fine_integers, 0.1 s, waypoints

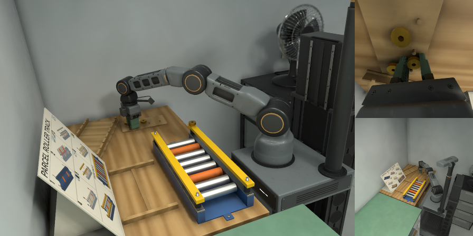R 493 -450 23, -1 1 -100, -24 97 1, 27. Base. Camera 691 813 616, -28 -86 -42, -94 34 -8
49255,-44990,2276,3778,-31127,-116,2688,0,0,0

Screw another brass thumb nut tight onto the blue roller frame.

49212,-44793,4812,3603,-31129,-13,0,4,0,-5
